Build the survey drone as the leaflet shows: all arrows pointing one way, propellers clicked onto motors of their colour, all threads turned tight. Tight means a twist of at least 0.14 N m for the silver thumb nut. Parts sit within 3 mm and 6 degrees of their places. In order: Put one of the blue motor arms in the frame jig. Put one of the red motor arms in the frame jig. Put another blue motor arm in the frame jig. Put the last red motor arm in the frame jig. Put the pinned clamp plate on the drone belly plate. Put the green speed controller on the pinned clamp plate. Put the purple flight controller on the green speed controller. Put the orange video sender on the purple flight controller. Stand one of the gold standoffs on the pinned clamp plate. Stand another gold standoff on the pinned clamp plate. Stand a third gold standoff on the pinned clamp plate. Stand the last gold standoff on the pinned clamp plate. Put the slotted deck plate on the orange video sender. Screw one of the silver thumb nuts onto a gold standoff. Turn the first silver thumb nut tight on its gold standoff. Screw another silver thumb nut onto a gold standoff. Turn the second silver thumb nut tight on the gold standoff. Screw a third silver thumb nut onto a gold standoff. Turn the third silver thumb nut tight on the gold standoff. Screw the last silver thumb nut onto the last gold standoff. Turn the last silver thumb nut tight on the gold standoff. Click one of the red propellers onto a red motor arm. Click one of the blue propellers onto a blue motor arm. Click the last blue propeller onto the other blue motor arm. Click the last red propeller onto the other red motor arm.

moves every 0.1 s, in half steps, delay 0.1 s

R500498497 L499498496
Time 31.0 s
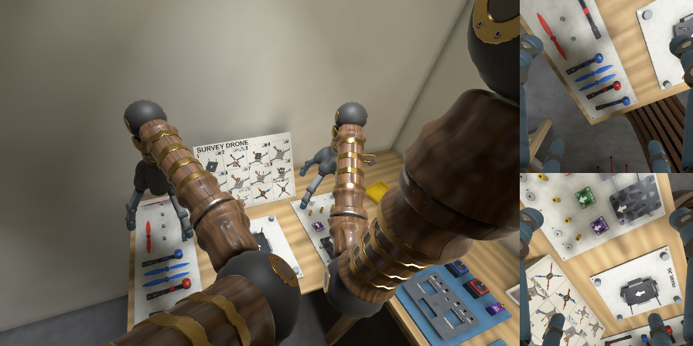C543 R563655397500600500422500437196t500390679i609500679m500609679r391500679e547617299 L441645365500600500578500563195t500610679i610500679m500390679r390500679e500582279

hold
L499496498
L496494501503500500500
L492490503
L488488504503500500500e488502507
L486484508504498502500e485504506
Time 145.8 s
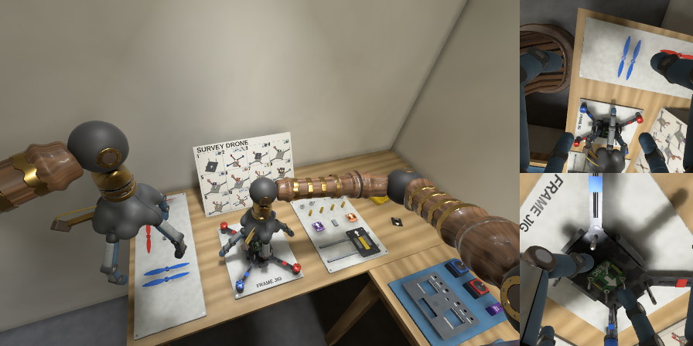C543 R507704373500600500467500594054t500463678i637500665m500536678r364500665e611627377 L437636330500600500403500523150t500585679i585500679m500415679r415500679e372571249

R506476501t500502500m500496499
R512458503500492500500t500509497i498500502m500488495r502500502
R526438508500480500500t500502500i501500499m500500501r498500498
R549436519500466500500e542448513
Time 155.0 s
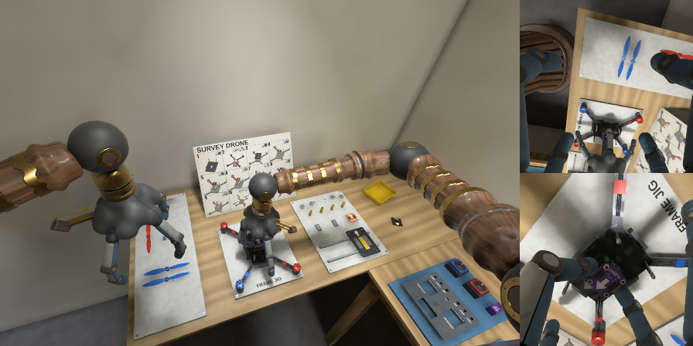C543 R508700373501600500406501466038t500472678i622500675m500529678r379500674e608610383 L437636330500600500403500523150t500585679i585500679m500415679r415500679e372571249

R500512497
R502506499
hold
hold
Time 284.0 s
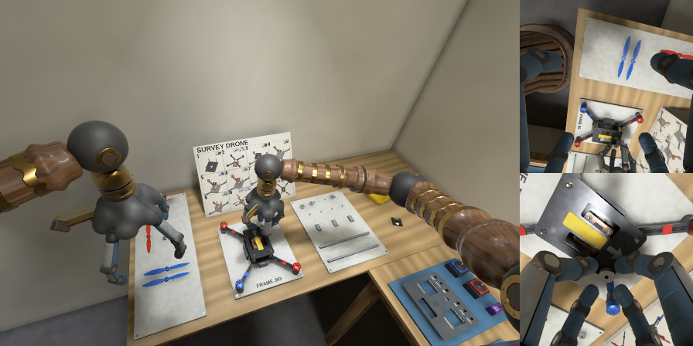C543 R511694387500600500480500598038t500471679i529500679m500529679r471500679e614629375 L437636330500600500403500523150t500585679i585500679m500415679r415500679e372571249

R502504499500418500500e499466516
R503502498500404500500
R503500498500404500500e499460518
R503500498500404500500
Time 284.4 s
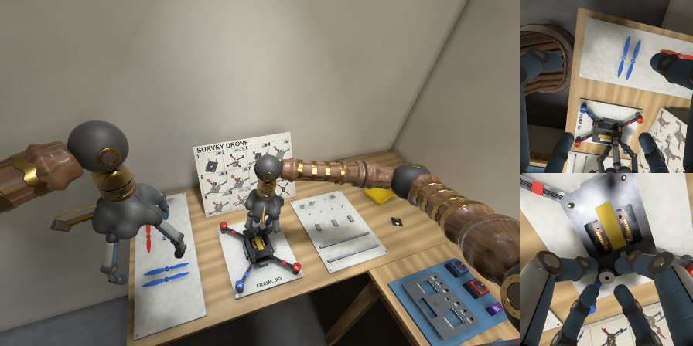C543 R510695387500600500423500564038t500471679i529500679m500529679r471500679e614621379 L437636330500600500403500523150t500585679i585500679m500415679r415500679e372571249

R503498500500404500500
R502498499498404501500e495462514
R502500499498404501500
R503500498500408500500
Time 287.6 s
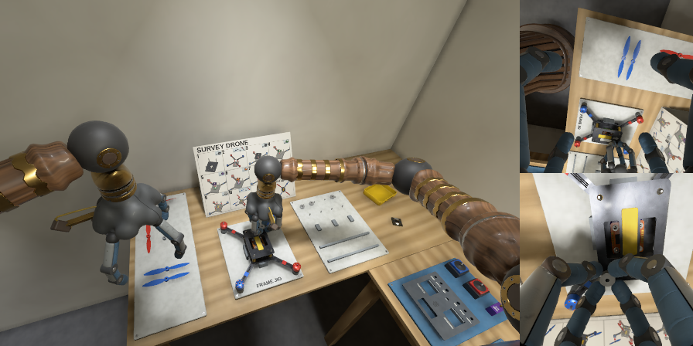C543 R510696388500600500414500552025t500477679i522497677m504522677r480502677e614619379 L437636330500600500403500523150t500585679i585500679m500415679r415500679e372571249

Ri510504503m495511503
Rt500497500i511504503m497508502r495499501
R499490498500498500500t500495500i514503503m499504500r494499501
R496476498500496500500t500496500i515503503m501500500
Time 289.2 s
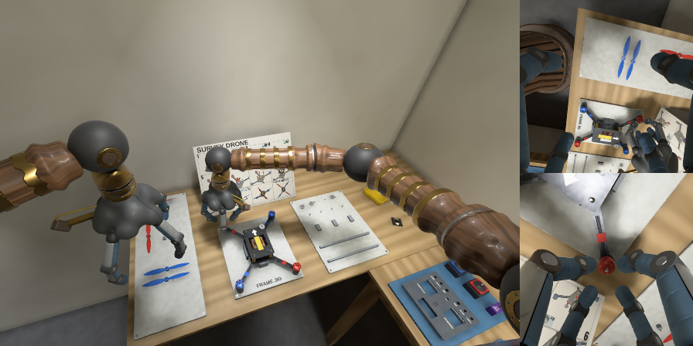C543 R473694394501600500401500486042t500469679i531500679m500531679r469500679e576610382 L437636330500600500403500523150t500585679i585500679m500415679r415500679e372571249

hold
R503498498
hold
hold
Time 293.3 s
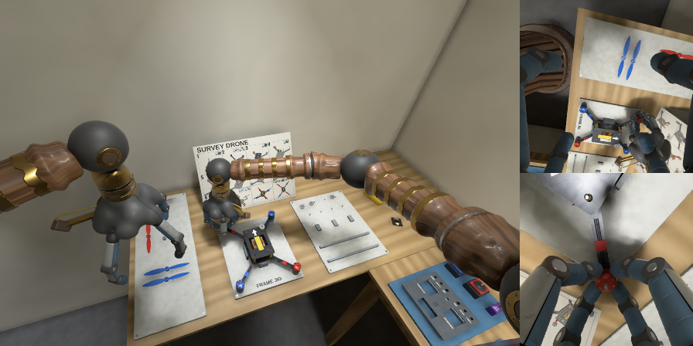C543 R473704393500600500402500483021t500480678i520500678m500520679r480499679e576615380 L437636330500600500403500523150t500585679i585500679m500415679r415500679e372571249

R501496494
hold
hold
hold
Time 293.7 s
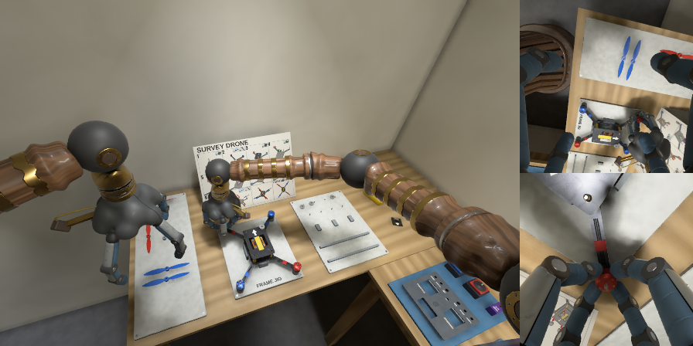C543 R473704392500600500402500480021t500480678i520500678m500520679r480499679e575615380 L437636330500600500403500523150t500585679i585500679m500415679r415500679e372571249

hold
R502496499500498500500
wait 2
R502498496500498500500
hold
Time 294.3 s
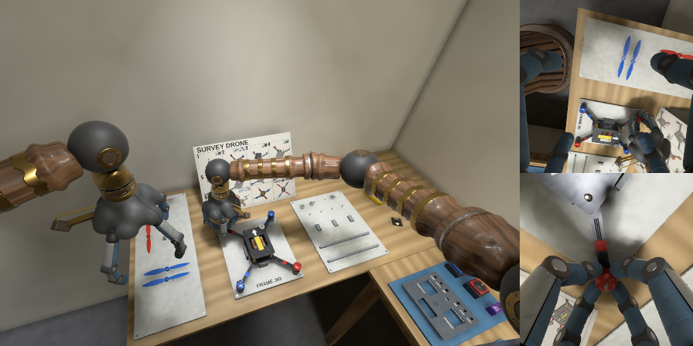C543 R473704392500600500402500479021t500480678i520500678m500520679r480499679e575615380 L437636330500600500403500523150t500585679i585500679m500415679r415500679e372571249

hold
R502496499
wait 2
Rt500510495i486500493m500485492r515501492
Rt500500499i499500500m500499500r501500500
Rt500499500i501500500m500501500r499500500
Rt500499500i501500500m500501500r499500500
Rt500499499i502500499m500502499r499500499
Rt500498499i502500499m500502499r498500499
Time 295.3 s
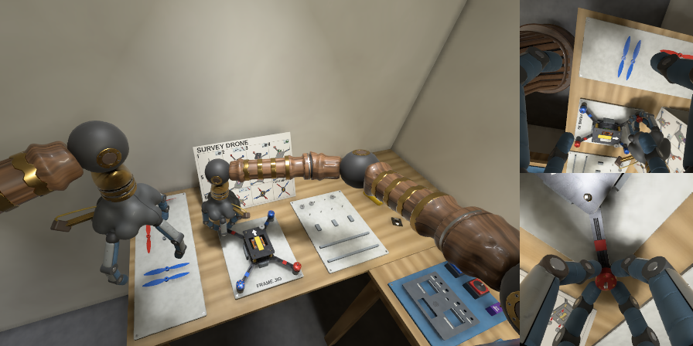C543 R473704392500600500402500479026t500477679i523500679m500522680r477499680e575615380 L437636330500600500403500523150t500585679i585500679m500415679r415500679e372571249

Rt500492499i509500499m500509499r491501499
Rt500492500i507500500m500508500r492501500
Rt500495500
Rt500499501
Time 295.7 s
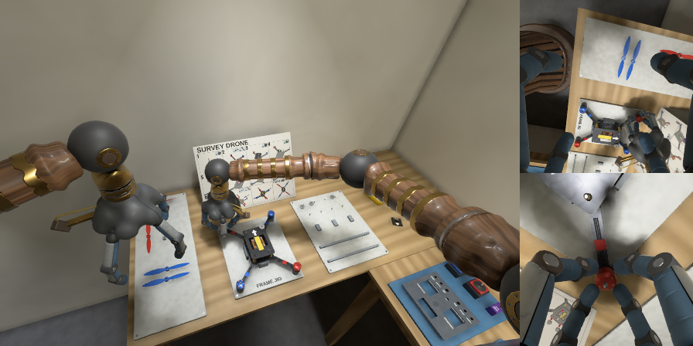C543 R473704392500600500402500479040t500469678i529500678m500529679r470500679e575615380 L437636330500600500403500523150t500585679i585500679m500415679r415500679e372571249

R504490499500498500500t500504501i496500501m500496500r505500500
R508478501r505500500
R523464508500494500500t500501500i499500500m500499500r501500500
R545452516500488500500t500506497i492500496m500491496r508500496
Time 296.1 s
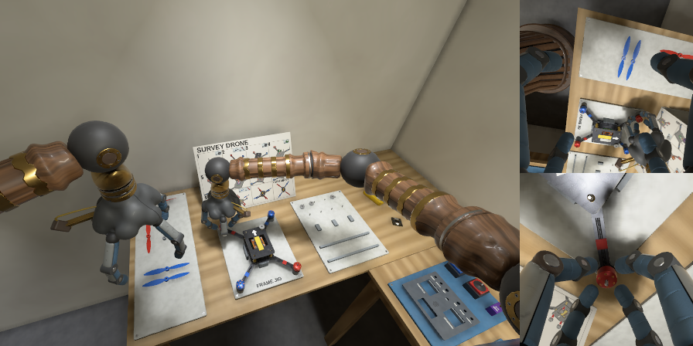C543 R474701392501600500403501477035t500472679i527500679m500527679r473500679e577613381 L437636330500600500403500523150t500585679i585500679m500415679r415500679e372571249

R569452529500480503500t500502500i499500500m500499500r501500500e563474518
R589464536498474501500e582472516
R603476541499470498500m500502502e586478511
R605484544499470498500e588486504
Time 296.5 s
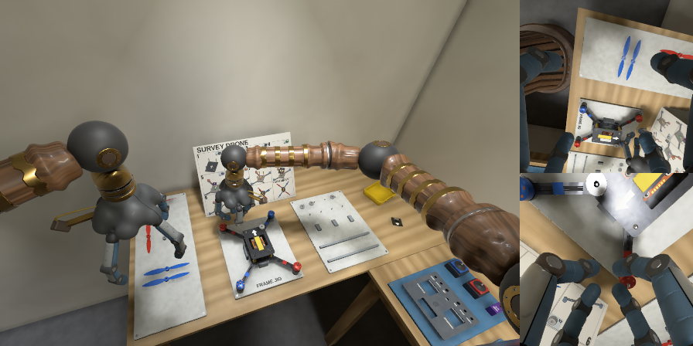C543 R490692399500600500408500461031t500475679i525500679m500525678r475500679e596607385 L437636330500600500403500523150t500585679i585500679m500415679r415500679e372571249

R604492542499470498500e589490499
R604496542500470500500e582488496
R605498544500468500500e581488492
R607502543499468498500e579488489
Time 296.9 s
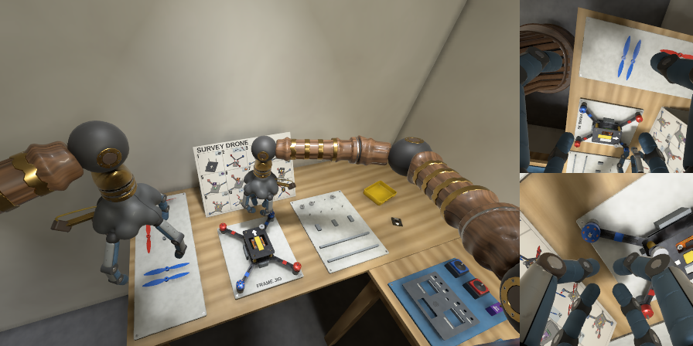C543 R513691409499600500420500441032t500474679i526500679m500526679r474500679e616605383 L437636330500600500403500523150t500585679i585500679m500415679r415500679e372571249

R607506543499470498500e572492486
R605508544500470500500e570494483
R605510544500470500500e566494481
R604512542502470499500e560496480
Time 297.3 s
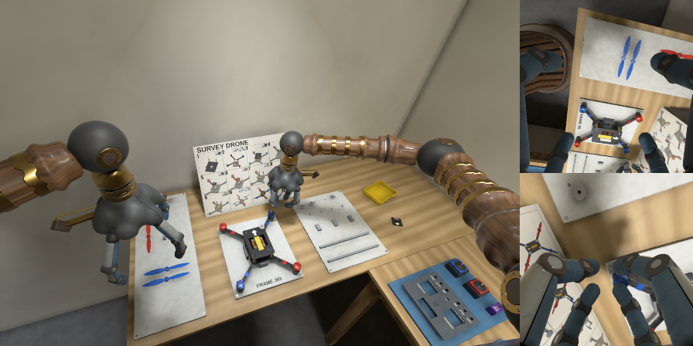C543 R536693419499600500436499423032t500474679i526500679m500526679r474500679e634603379 L437636330500600500403500523150t500585679i585500679m500415679r415500679e372571249

R601516542502470499500e553498481
R600518540500470500500e550496480
R589520536500474500500
R572520529502480499500
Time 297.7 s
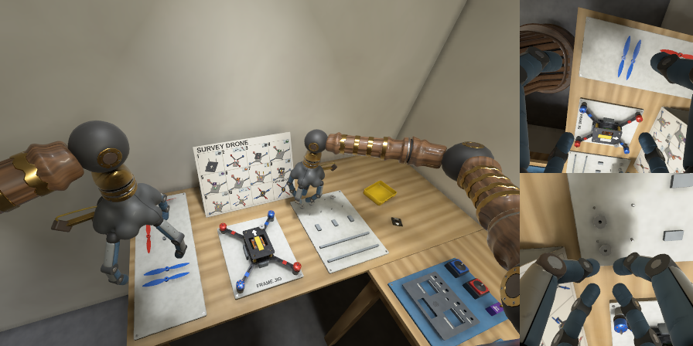C543 R558696429500600500455499411032t500474679i526500679m500526679r474500679e646602374 L437636330500600500403500523150t500585679i585500679m500415679r415500679e372571249

R549520519502486499500
R530516510502490499500
R514510505
R506502501
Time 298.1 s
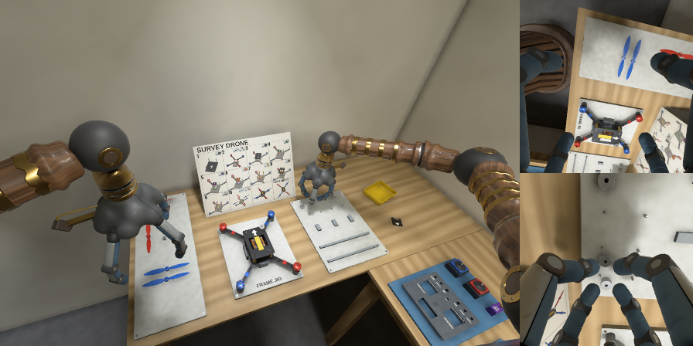C543 R568701433500600500465500406032t500474679i526500679m500526679r474500679e649604372 L437636330500600500403500523150t500585679i585500679m500415679r415500679e372571249

R502498499500500500500
R500498497
hold
hold
hold
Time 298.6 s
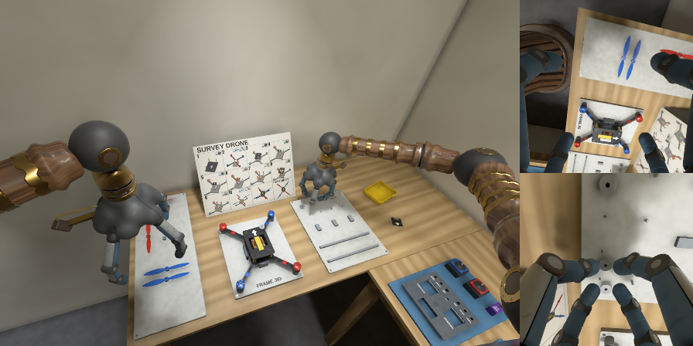C543 R568701433500600500465500406032t500474679i526500679m500526679r474500679e649604372 L437636330500600500403500523150t500585679i585500679m500415679r415500679e372571249

R499498498
hold
R499500498
hold
R500498497
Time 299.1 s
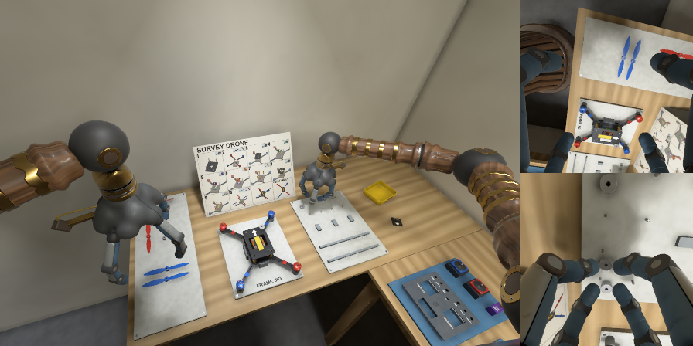C543 R568701433500600500465500406032t500474679i526500679m500526679r474500679e649604372 L437636330500600500403500523150t500585679i585500679m500415679r415500679e372571249

R500500497
R500512497
R500526500
R500536500e484514505
R502540499e484520502
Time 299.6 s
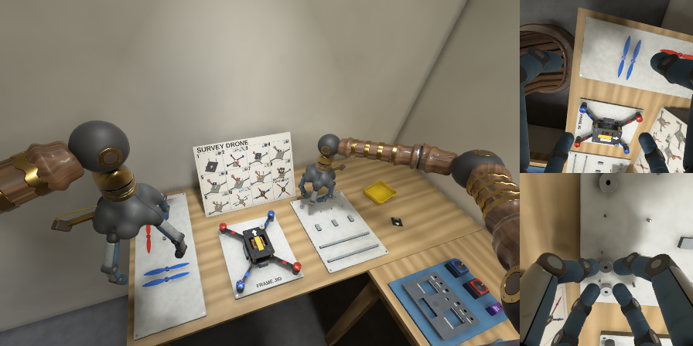C543 R567705433500600500465500406032t500474679i526500679m500526679r474500679e648606372 L437636330500600500403500523150t500585679i585500679m500415679r415500679e372571249

R500532497e487520500
R500518497
R502506499
hold
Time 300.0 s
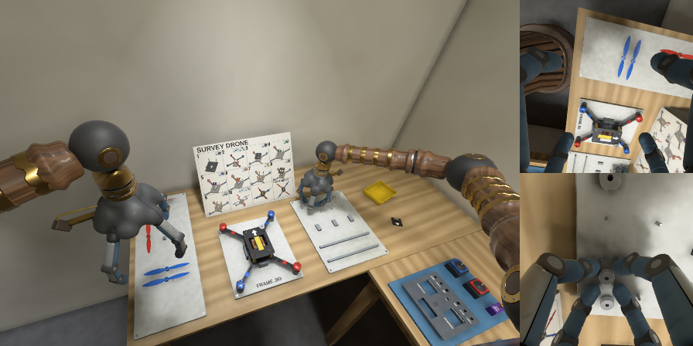C543 R567712433500600500465500406032t500474679i526500679m500526679r474500679e646609372 L437636330500600500403500523150t500585679i585500679m500415679r415500679e372571249

hold
Rt500506500i494500500m500495500r505500500
hold
Rt500506500m500494500r505500500
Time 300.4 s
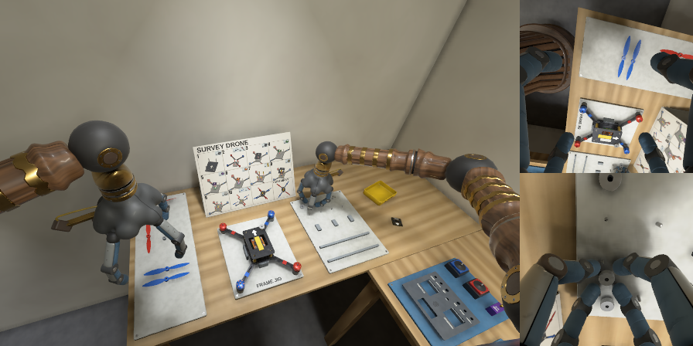C543 R567712433500600500465500406025t500479679i522500679m500523679r477500679e647609372 L437636330500600500403500523150t500585679i585500679m500415679r415500679e372571249

Rt500506500i494500500m500494500r506500500
Rt500506500i494500500m500494500r505500500
Rt500506500i494500500m500494500r506500500
Rt500500499i499500499m500499499r506500499
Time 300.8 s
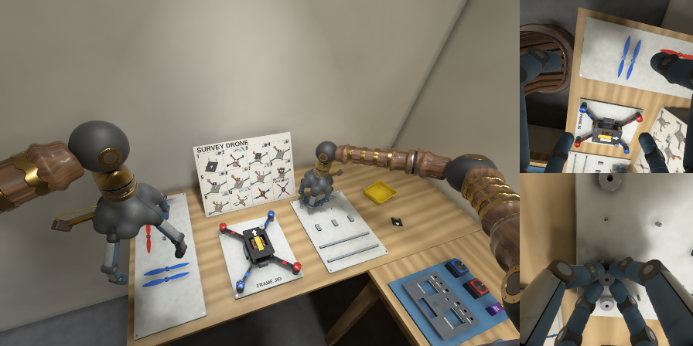C543 R567711433500600500465500406016t500483680i518500680m500519680r482500680e647609372 L437636330500600500403500523150t500585679i585500679m500415679r415500679e372571249

Rt500505497i494500496m500493496r505500497
Rt500508495i489500494m500489494r509500494
Rt500511494i485500492m500485492r512500492
Rt500509495i487500493m500487493r511500494
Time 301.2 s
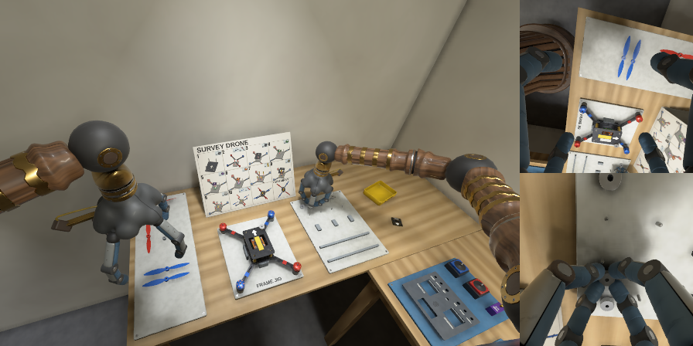C543 R567712433500600500465500406015t500484679i517500679m500518679r483500679e646609372 L437636330500600500403500523150t500585679i585500679m500415679r415500679e372571249

Rt500510495i486500493m500486493r511500494
hold
Rt500509495
hold
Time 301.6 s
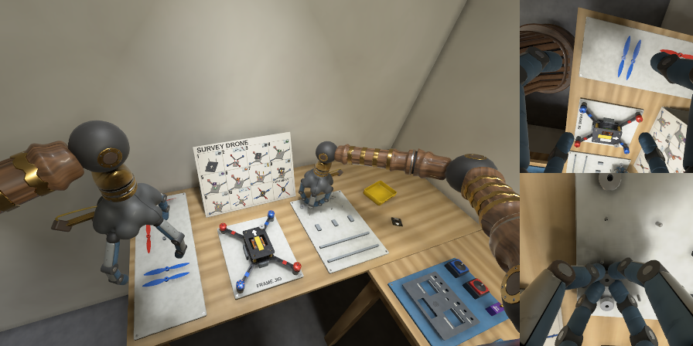C543 R567712433500600500465500406014t500484679i517500679m500518679r483500679e646609372 L437636330500600500403500523150t500585679i585500679m500415679r415500679e372571249

R500492497
R499478496500498500500
R491464484500488500500
R478456467500474500500
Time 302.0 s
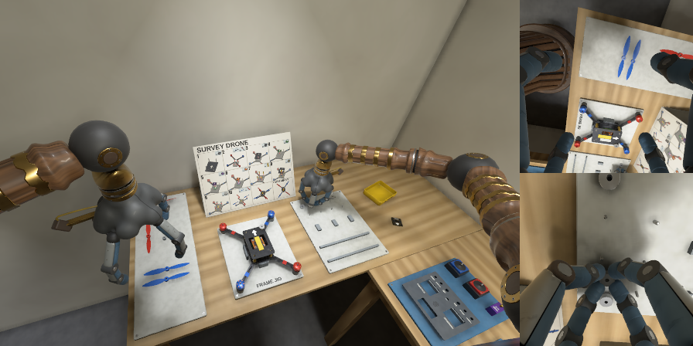C543 R566708432500600500468500405014t500484679i517500679m500518680r483500679e648607372 L437636330500600500403500523150t500585679i585500679m500415679r415500679e372571249

R462454446500460500500
R451456427500446500500e494468512
R442460416500436500500e486468515
R437466412500430500500e478474517
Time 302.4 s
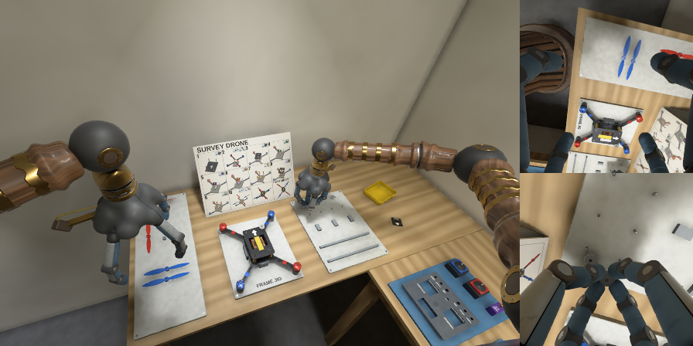C543 R556698417500600501507501400014t500484679i517500679m500518680r483500679e648600374 L437636330500600500403500523150t500585679i585500679m500415679r415500679e372571249

R437470412497430500500e473478518
R437472409497430500500i486501492m499486492r511499494e467480520
R437474409498430501500e458482521
R437476409498430501500e454484522
